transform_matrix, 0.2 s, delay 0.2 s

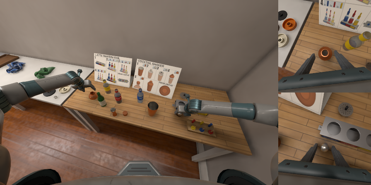R 544 -343 832, 34 -3 -94, -9 -100 0, 62. L 734 452 915, 42 7 -90, 17 -99 0, 84. Base. Head 0 49. Camera 134 0 1568, 66 0 -76, 0 -100 0
right matrix: 0.936 -0.094 0.338 0.544 -0.089 -0.996 -0.032 -0.343 0.339 0.000 -0.941 0.832; gripper: 0.062
left matrix: 0.891 0.172 0.420 0.734 0.156 -0.985 0.072 0.452 0.427 0.001 -0.904 0.915; gripper: 0.084
base: 0.000 0.000 0.000
head: 0.000 0.852

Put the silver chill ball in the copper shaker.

right matrix: 0.936 -0.095 0.338 0.545 -0.088 -0.996 -0.034 -0.344 0.340 0.002 -0.940 0.826; gripper: 0.027
left matrix: 0.891 0.172 0.420 0.734 0.156 -0.985 0.072 0.452 0.426 0.002 -0.905 0.916
